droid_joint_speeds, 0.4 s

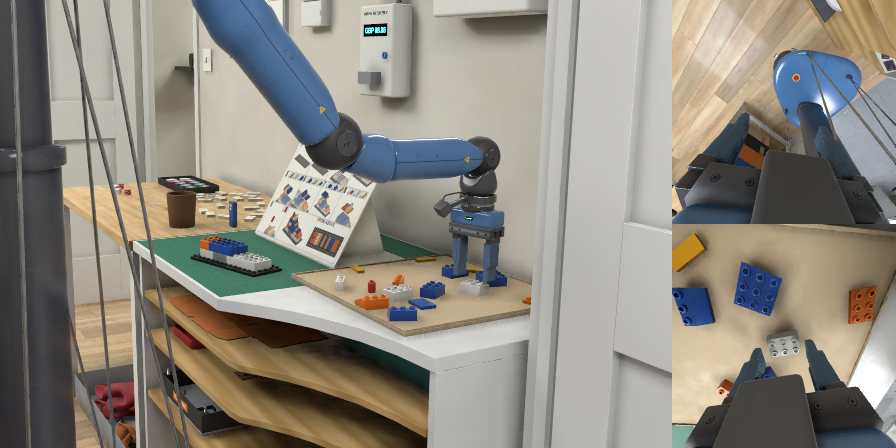R joints 34 33 57 0 -90 -14, 528 -522 51, 0 0 -100, -34 -94 0, 58. L joints 10 -48 143 0 -100 -10, 134 225 100, -9 -1 -100, 0 -100 1, 94. Torso joints 697. Base. Camera -1000 -957 451, 88 42 -19, 43 -90 1

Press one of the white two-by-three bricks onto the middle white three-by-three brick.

[-0.01, 0.00, 0.00, 0.00, 0.00, 0.01, 0.38, 0.00, 0.00, 0.00, 0.00, 0.00, 0.00, 0.00, 0.000, 0.000, 0.000, 0.000]
